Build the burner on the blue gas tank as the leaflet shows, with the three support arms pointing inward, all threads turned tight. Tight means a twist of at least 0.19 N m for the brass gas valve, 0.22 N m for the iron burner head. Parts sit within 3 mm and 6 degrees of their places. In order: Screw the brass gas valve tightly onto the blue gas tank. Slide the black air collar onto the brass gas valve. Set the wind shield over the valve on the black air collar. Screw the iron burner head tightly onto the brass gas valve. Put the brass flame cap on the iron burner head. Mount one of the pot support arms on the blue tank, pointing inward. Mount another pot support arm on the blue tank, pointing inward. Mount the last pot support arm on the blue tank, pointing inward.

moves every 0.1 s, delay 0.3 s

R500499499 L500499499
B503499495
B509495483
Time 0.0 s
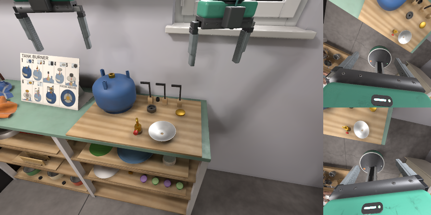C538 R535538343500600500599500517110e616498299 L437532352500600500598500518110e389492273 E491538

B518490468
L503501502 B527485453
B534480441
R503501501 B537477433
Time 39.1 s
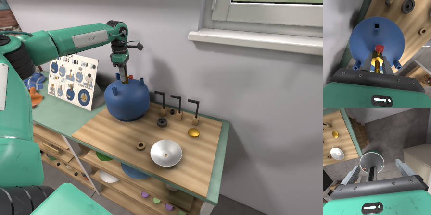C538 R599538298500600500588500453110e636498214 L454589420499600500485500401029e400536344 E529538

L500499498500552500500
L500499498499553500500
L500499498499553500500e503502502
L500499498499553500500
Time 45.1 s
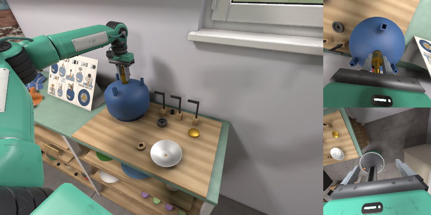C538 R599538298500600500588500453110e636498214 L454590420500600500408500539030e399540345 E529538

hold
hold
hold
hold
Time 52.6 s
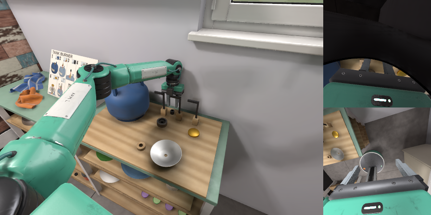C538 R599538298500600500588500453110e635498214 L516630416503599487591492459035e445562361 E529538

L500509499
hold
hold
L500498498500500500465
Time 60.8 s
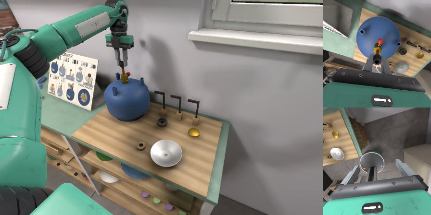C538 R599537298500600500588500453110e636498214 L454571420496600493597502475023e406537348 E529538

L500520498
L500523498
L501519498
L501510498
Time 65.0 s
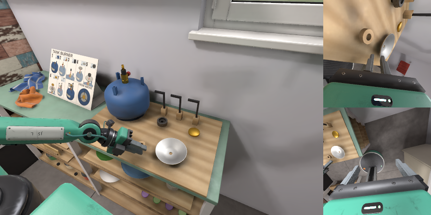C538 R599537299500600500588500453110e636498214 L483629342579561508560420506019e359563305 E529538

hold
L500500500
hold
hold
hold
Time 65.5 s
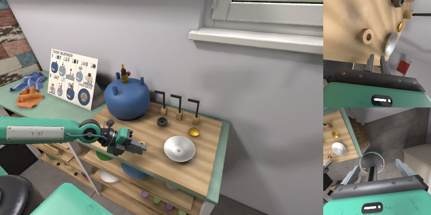C538 R599537299500600500588500453110e636498214 L483629343579561508560421506019e359563305 E529538

L500485499
L501469500
L503456501
L506450502
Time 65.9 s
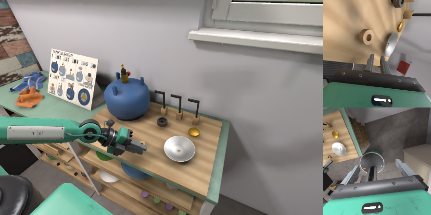C538 R599537299500600500588500453110e636498214 L483629343579561508561421506019e359563305 E529538

L510451506500495500500
L513456508500490500500
L516460511500486500500
L519464513500483500500
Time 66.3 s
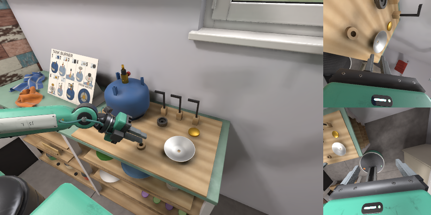C538 R599537299500600500588500453110e636498214 L485610344579561509561421507019e358563302 E529538

L524470515500482500500
L529475515501482499500
L533485514500481499500
L536495511500481500500e545489554
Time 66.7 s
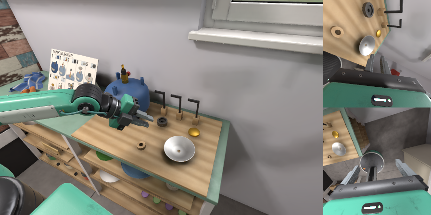C538 R599537299500600500588500453110e636498214 L492593350575562526558421520019e361562309 E529538

L536507505500481500500e550489553
L533516499501481499500e556495549
L527523493501481499500e559506544
Re501498501 L521527487500481500500
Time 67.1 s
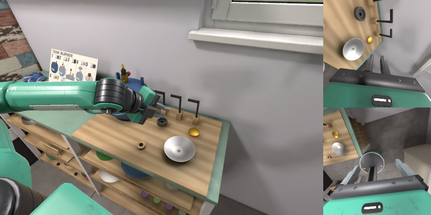C538 R599537299500600500588500453110e636498214 L507589356565562545551421535019e376559329 E529538

L516530482500481500500
L512530480500481499500
L507532477500481500500
L504531475500481500500
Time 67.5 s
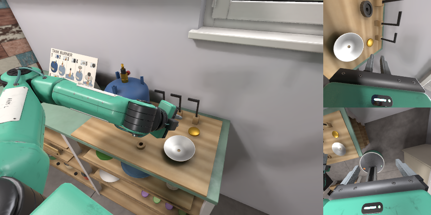C538 R599536298500600500588500453110e635498214 L518599352550561561539421547019e400559348 E529538

L501530473500481500500e566523512
L498530472500481500500e566514508
L496528471500482500500e570499503
L494527469499483501500e581472498
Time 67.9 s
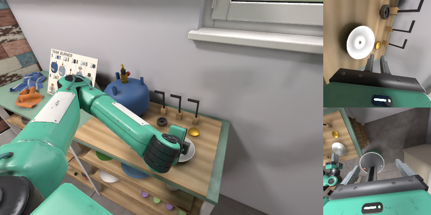C538 R599537298500600500588500453110e635498214 L521614342532561573524421556019e427569359 E529538

Re500500501 L494521474500485501500e575460494
Re500500501 L494514483500488500500e554470491
L495507491500493500500e527486494
Le508495498
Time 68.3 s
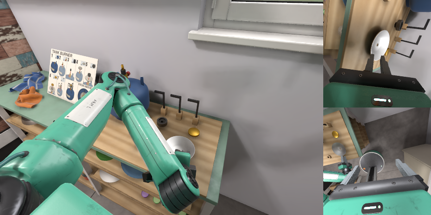C538 R599537298500600500588500453110e635498214 L519626330513561578509421560019e459568361 E529538

L498500499
hold
hold
hold
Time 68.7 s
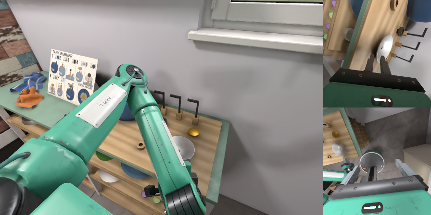C538 R599537298500600500588500453110e635498214 L518629327506560580504420560019e474561358 E529538

hold
L498500500
hold
hold
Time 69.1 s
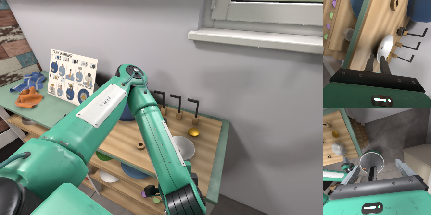C538 R599537298500600500588500453110e635498214 L518629327506560579504420560019e474561358 E529538

L499499499
hold
L500503505e500490500
L501511515e500478500
L502515521e501472499
L501514520499500500500e498480499
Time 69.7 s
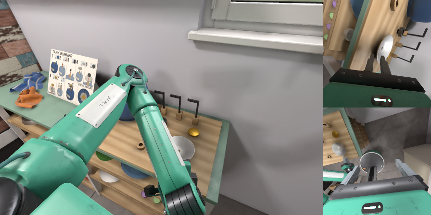C538 R599537298500600500588500453110e635498214 L518629327506561579504420560019e474561358 E529538

L500509514e495492500
L499504507e495498501
hold
hold
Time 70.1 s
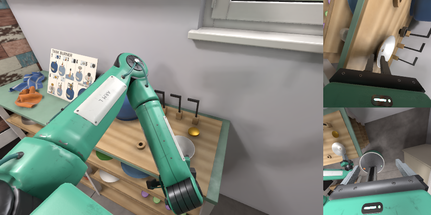C538 R599536298500600500588500453110e635498214 L519634334506561579505421561019e474551358 E529538

hold
L499499499500500500481
hold
hold
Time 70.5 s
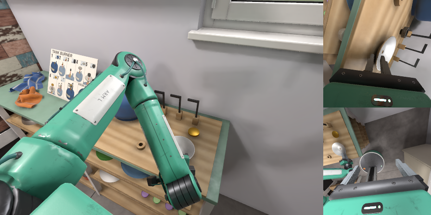C538 R599537298500600500588500453110e635498214 L519635336506561579505421561019e473551358 E529538

hold
hold
hold
L499487500500499500500
L497472502500496500500
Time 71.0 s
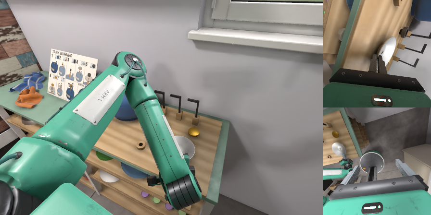C538 R599537298500600500588500453110e635498214 L519635336506561579504421561004e473551358 E529538

L491460508500492500500
L486455514500489500500
L482453520500488500500e467456496
L479456523501488499500e468451491
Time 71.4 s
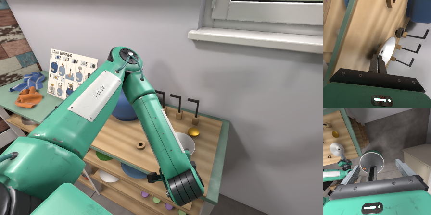C538 R599537298500600500588500453110e635498214 L518628337503561579502421561004e471547358 E529538

L477457526501487499500e462459490
L476459527500487500500
L476461528500487500500
L475462529501487500500
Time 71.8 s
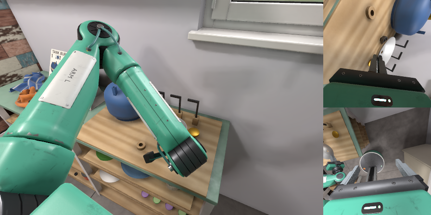C538 R599537298500600500588500453110e635498214 L510609346489561578490421561004e458530356 E529538

L474463530501488500500
L474464531501488500500
L473466531501487500500e467491488
L473467531501487500500e471492488
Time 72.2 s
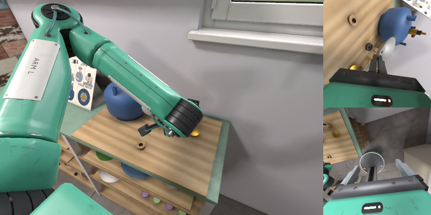C538 R599537298500600500588500453110e635498214 L498590360473562574477422558004e434520351 E529538

L473468532501488500500e474495490
L473470533501488500500e478498492
L471471534500487500500e481500493
L471473534500487500500e484499493
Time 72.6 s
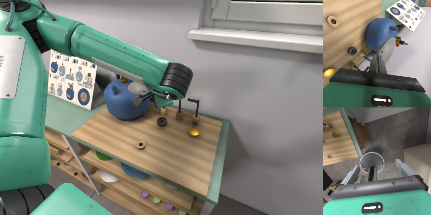C538 R599537298500600500588500453110e635498214 L488578372461562568468422553004e423517347 E529538

L470475536501488500500
L470478536501488500500
L469482537501488500500
L470486536501489500500
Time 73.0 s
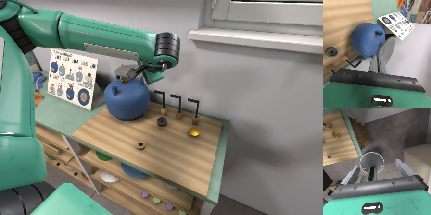C538 R599537298500600500588500453110e635498214 L476566388449563559458422546004e413516343 E529538

L476492529501491501500
L483496520501493501500
L492498510
L498498502
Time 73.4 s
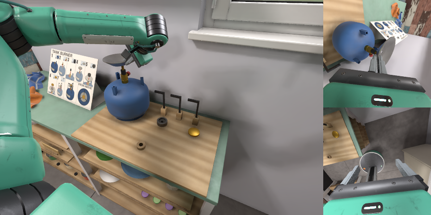C538 R599537298500600500588500453110e635498214 L462560403440563550450422538004e409518342 E529538

hold
hold
L500499499
hold
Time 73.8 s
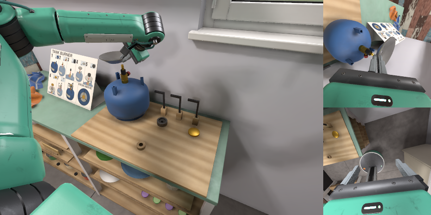C538 R599537298500600500588500453110e635498214 L459559408438562547449422535004e409519342 E529538

hold
L501499498
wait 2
L500498499
hold
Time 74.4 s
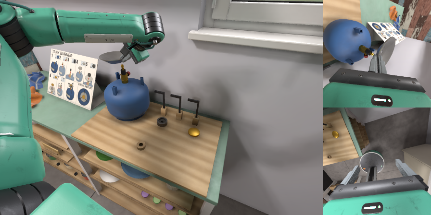C538 R599537298500600500588500453110e635498214 L459559408438562547449422535004e409519342 E529538

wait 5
L506506505502501501500e511498504
L512512510504501503500
L512511510504501503500
L509508506
L504506502501501501500
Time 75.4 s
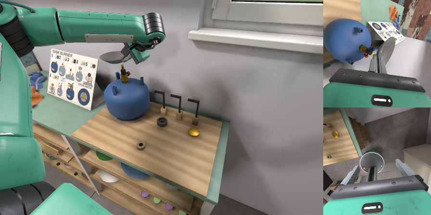C538 R599537298500600500588500453110e635498214 L460560409438562548449421535004e411518343 E529538

L500505499
L499505498
L500505499
L500505499
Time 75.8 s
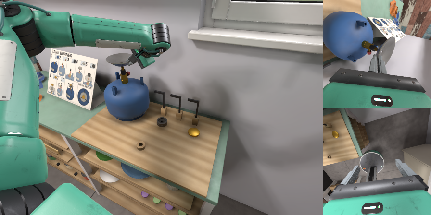C538 R599537298500600500588500453110e635498214 L464565412436558551452419533004e415519345 E529538

L499505499
hold
hold
hold
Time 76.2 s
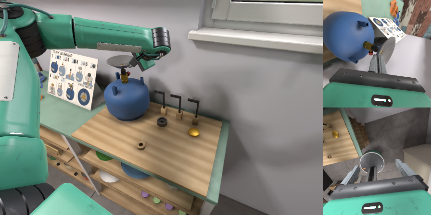C538 R599537298500600500588500453110e635498214 L464567412436558551452418533004e415520346 E529538

hold
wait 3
L499506499
L499513499
L499511499
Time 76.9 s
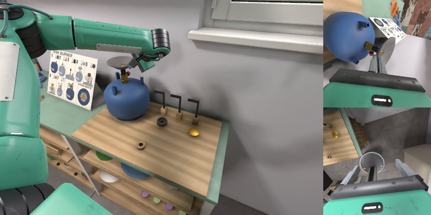C538 R599537298500600500588500453110e635498214 L464568412437558551452419533004e415520346 E529538

hold
hold
L499500499500500500512
hold
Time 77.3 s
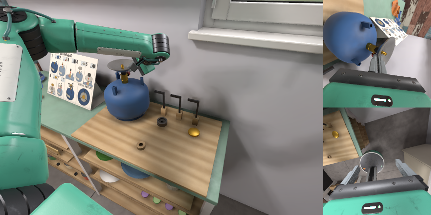C538 R599537298500600500588500453110e635498214 L464572412437558551452418533004e415522347 E529538

hold
hold
L500498498
hold
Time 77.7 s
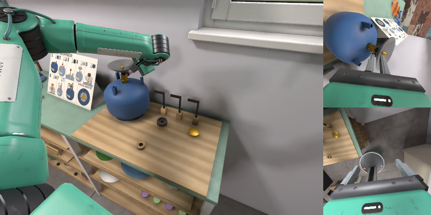C538 R599537298500600500588500453110e635498214 L464572412437558551452418533016e415522347 E529538

hold
L500499499
hold
L501498498
L508492492
L515486486500499499504
L520488482498496497500
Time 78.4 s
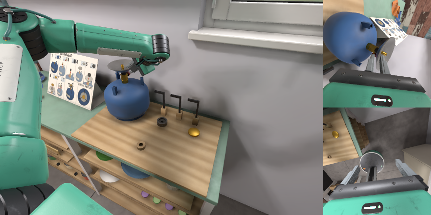C538 R599537298500600500588500453110e635498214 L464572412436558551452418533016e415522347 E529538

L520496481496492494506
L519508483495489492500
L517517486494487491506e518505508
L516521487494486490500e518502506
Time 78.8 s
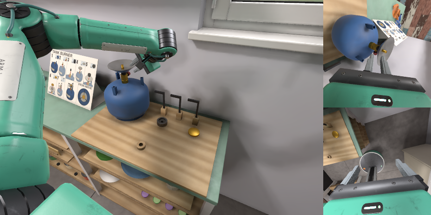C538 R599537298500600500588500453110e635498214 L472568406436562546447422532026e421520348 E529538

L514522487495486489506e515500504
L514523487495486488500e511505505
L514524488496486488506
L514525490496486488500
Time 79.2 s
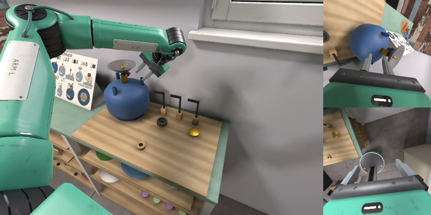C538 R599537298500600500588500453110e635498214 L478576401438573530432431527037e426521350 E529538

L513526491497486488506
L513525491498487488500
L512524491498487488506
L512524492498487488500
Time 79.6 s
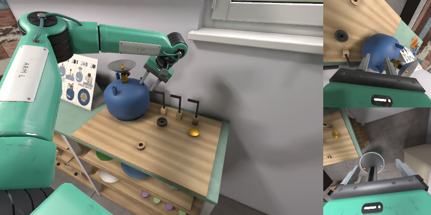C538 R599537298500600500588500453110e635498214 L485589396449585511415448513050e429527353 E529538

L513525493499486487506
L513525494500486487500
L512526494501487488506
L512525494501487488500
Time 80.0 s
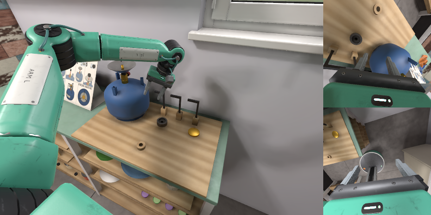C538 R599537298500600500588500453110e635498214 L490598393462592502408462498061e427532354 E529538

L513525494501486488505e493513501
L512525495502486488500e491512500
L512524496503487488505e491512500
L511523496504488488500e490514500
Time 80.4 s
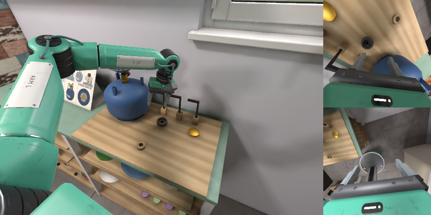C538 R599537298500600500588500453110e635498214 L496610391480598497405479478072e424538355 E529538

L509520497503490490500
L505511498502494494500
L502503499
hold
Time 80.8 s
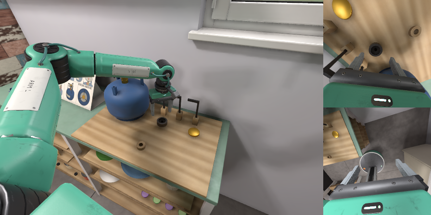C538 R599537298500600500588500453110e635498214 L501620390497600499408497460078e419543355 E529538

hold
L500515499
L500530499500500501500
L499533499
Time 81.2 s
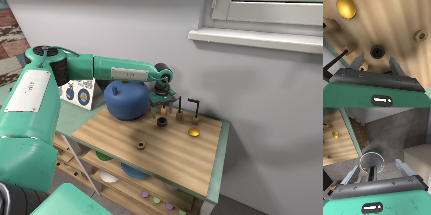C538 R599537298500600500588500453110e635498214 L502622390501600500410501457078e418545355 E529538

L500526499
L500515499
L499504499
hold
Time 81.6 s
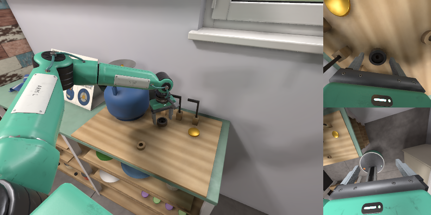C538 R599537298500600500588500453110e635498213 L502633390500600500410499457078e420549356 E529538

L500498499500500500460
L500499499500500500460
L500499499500500500460
L500499499500500500460
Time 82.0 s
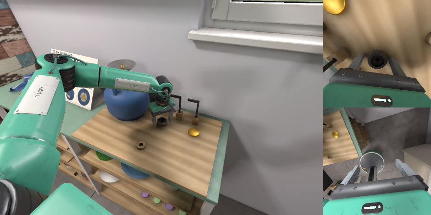C538 R599537298500600500588500453110e635498214 L502636390500600500410500457078e420551356 E529538

L500499499500500500490
L500499499500500500490
L500499499500500500490
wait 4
L499485499500496500500
L499470499500492500500e496486497
L498458500501488500500e496481496
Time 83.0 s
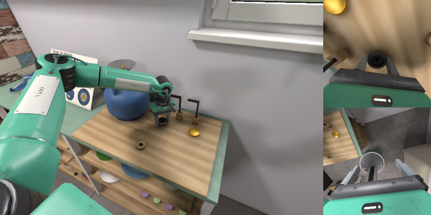C538 R599537298500600500588500453110e635498214 L502636390500600500410500457052e420551356 E529538

L497454501500484500500e494481495
L495452503500482500500e495482495
L493452504500481500500e496482495
L491454505500482500500e495482494
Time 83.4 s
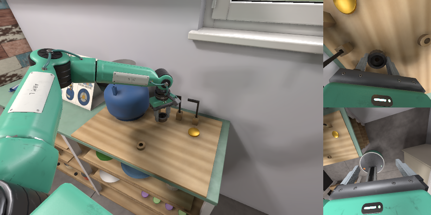C538 R599537298500600500588500453110e635498213 L501626390500600500415500447052e418546355 E529538

L489454506500482500500
L488455507500482500500
L486456508500482500500
L484456510500481501500
